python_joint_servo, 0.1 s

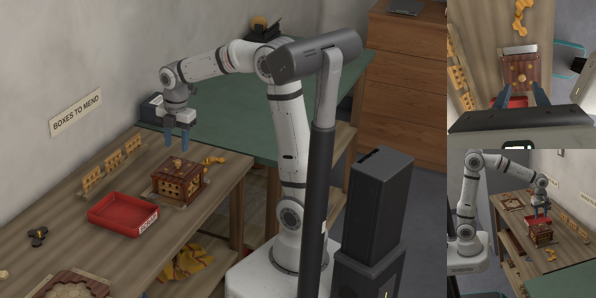R joints -3 9 109 0 62 77, 505 28 167, 0 1 -100, -96 -28 0, 45. Torso joints 432. Base. Camera -743 1175 1167, 58 -63 -51, -73 -68 1
arm.servo_j([-0.059, 0.161, 1.900, 0.007, 1.078, 1.344])
arm.gripper.move(0.045)
torso.move(0.432)
base.move(0.000, 0.000, 0.000)

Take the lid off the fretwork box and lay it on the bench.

arm.servo_j([-0.055, 0.186, 1.953, 0.008, 0.999, 1.330])
